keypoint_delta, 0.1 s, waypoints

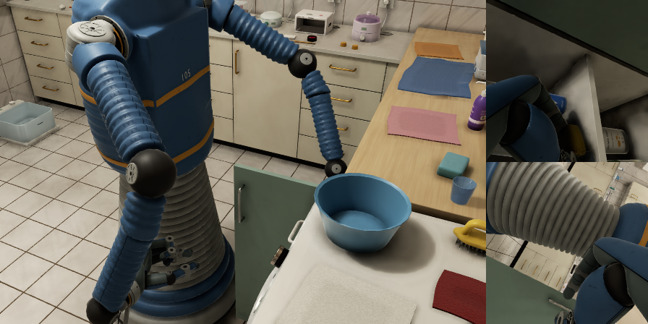R -170 1011 1012, 90 14 41, -41 0 91, 14, tips 27 48 198, 28 104 200, 11 71 119, -18 65 106. L 479 1170 1250, 55 84 3, -7 1 100, 17, tips 25 -43 199, 28 -102 201, 11 -70 118, -18 -65 105. Camera 1669, 0 54 84, 100 0 0

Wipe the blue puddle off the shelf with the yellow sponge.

R501500499497499506500499498t500500499i500500500m500500500r500500500 L501501525501501485498502514t501494499i501506499m500500499r500500500
